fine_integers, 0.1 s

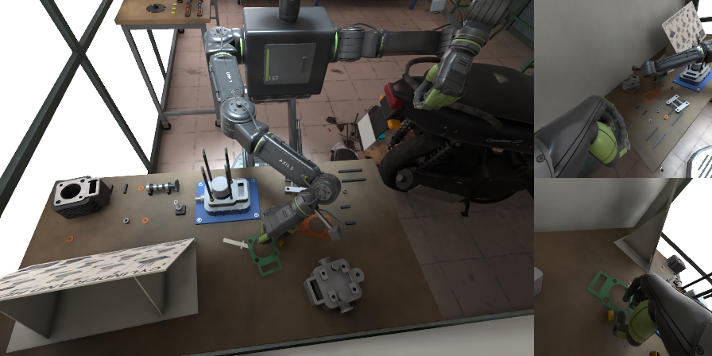R 623 -99 819, 6 -11 -99, 24 -96 13, 9, tips 18 29 106, 18 64 108, 7 43 75, -10 40 66, -22 39 59. L 401 272 1089, -8 -25 -96, -94 34 -1, 0, tips 17 -39 106, 19 -51 107, 7 -44 68, -10 -42 60, -22 -40 55. Base. Camera 859 -168 1498, -55 9 -83, 11 99 3
62334,-9874,81869,29964,3741,636,921,1757,2936,10642,1778,6397,10777,662,4317,7470,-975,3983,6582,-2167,3917,5934,40092,27152,108906,16766,-23889,2323,0,1697,-3877,10618,1933,-5079,10701,678,-4398,6775,-986,-4152,6039,-2175,-4040,5452,0,0,0

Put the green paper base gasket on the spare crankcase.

62316,-10069,81356,29936,3803,661,911,1742,2917,10675,1814,6399,10803,661,4377,7419,-1000,3987,6503,-2139,3917,5888,40089,27158,108902,16766,-23888,2321,44,1724,-4017,10534,1966,-4955,10650,673,-4399,6787,-990,-4172,6026,-2142,-4016,5406,5,-8,2
